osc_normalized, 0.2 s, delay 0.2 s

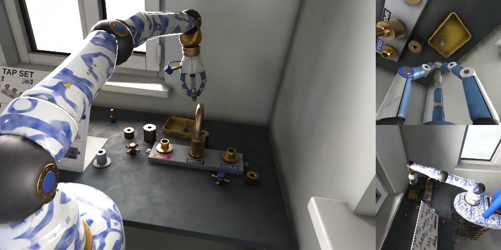R 722 5 180, 10 -9 -99, 92 40 5, 15, tips 0 -16 146, 12 7 146, -14 8 146. Base. Camera -78 -299 564, 79 32 -52, 40 -91 6

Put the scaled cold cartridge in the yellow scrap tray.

[0.010, 0.087, -0.179, -0.020, -0.027, -0.040, 0.99, 0.000, 0.000, 0.000, 0.000, 0.000, 0.000, 0.000, 0.000, 0.000, 0.000, 0.000, 0.000]
